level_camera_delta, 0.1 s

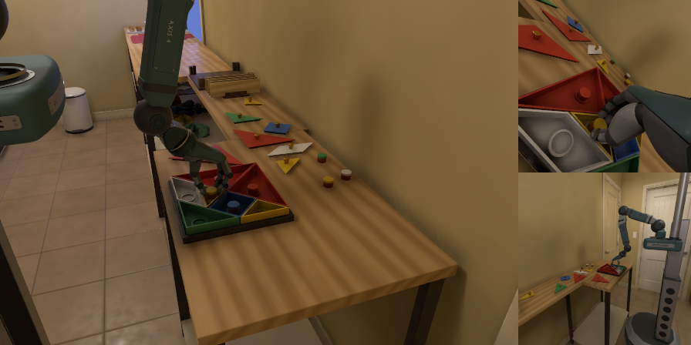R -121 481 802, 0 100 0, 89 0 46, 23, tips 16 29 125, 22 66 125, 4 67 125. Base. Camera 532, 0 48 88, 100 1 0

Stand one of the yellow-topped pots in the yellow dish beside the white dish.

R500500500500500500506t500498500i500504500m500504500 B500500500
